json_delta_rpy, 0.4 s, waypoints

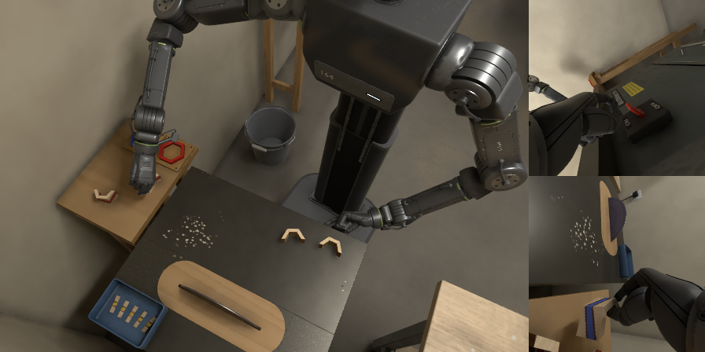R 523 -379 986, 40 -29 -87, 65 76 5, 0, tips 13 30 104, 14 47 105, 6 38 53, -9 35 47, -18 35 43. L 272 121 820, 96 -14 -26, 14 99 0, 0, tips 28 -65 79, 24 -92 102, 4 -33 53, -8 -31 49, -19 -31 46. Base. Camera 691 181 1878, -39 -30 -87, -58 81 -2

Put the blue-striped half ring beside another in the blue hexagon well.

{"right": {"position": {"x": -34.4, "y": -63.9, "z": 1.5}, "rotation": {"roll": 0.1, "pitch": -0.4, "yaw": -32.2}, "thumb": {"thumb_x": 1.0, "thumb_y": 11.9, "thumb_z": -4.3}, "index": {"index_x": 2.3, "index_y": -11.4, "index_z": -4.7}, "middle": {"middle_x": 0.0, "middle_y": 0.0, "middle_z": -0.2}, "ring": {"ring_x": -0.2, "ring_y": 0.2, "ring_z": -0.2}, "little": {"little_x": 0.4, "little_y": 0.0, "little_z": -0.1}}, "left": {"position": {"x": -0.2, "y": 0.2, "z": 0.0}, "thumb": {"thumb_x": -0.3, "thumb_y": -0.6, "thumb_z": -0.3}, "index": {"index_x": 0.1, "index_y": 0.1, "index_z": 0.0}, "middle": {"middle_x": 0.0, "middle_y": 0.1, "middle_z": 0.0}, "ring": {"ring_x": 0.2, "ring_y": -0.7, "ring_z": 0.0}, "little": {"little_x": 1.0, "little_y": 0.7, "little_z": 0.2}}, "base": {"forward": -0.1, "left": 0.0, "turn_left": 0.0}}
